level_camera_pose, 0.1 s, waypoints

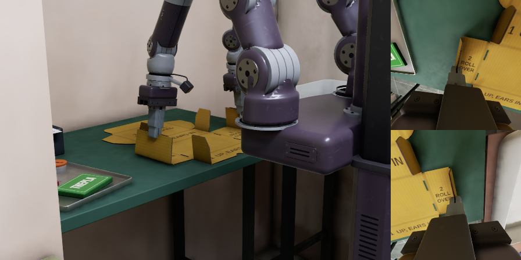R 138 370 1631, 10 99 11, 69 -15 71, 2. L -112 369 1373, -11 99 -11, 69 16 71, 2. Base. Camera 443, 0 26 97, 100 1 0
R535592658510599511569485571002 L472592593489599489569516571002 B500500500

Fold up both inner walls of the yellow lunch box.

R534594657515598514568479570013 L473595594486598485568521570013 B500500499
